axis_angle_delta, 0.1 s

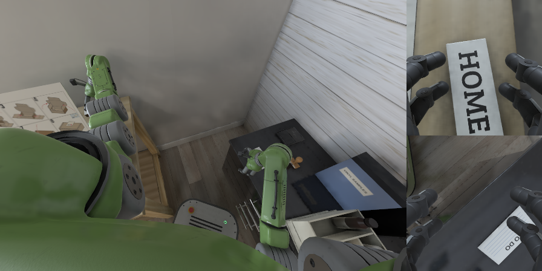R 414 -108 719, 24 21 -95, 97 0 25, 75, tips 19 -46 147, 18 46 147, -18 46 147, -18 -46 146. L 435 773 842, -36 50 -79, 82 57 -1, 61, tips 19 40 146, 18 -38 146, -18 -37 146, -18 37 146. Base. Head 17 57. Camera 99 24 1384, 51 16 -84, 30 -95 0

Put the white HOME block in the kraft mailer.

right position: 0.0 0.0 0.0; gripper: 7.6; thumb: 0.0 0.0 0.0; index: 0.0 0.0 0.0; middle: 0.0 0.0 0.0; ring: 0.0 0.0 0.0
left position: 0.1 -0.1 -1.6; rotation: 0.40 -0.62 -0.68 0.3; gripper: 7.1; thumb: 0.0 0.4 0.0; index: 0.0 -0.6 0.0; middle: 0.0 -0.6 0.0; ring: 0.0 0.6 0.0
base: 0.0 0.0 0.0
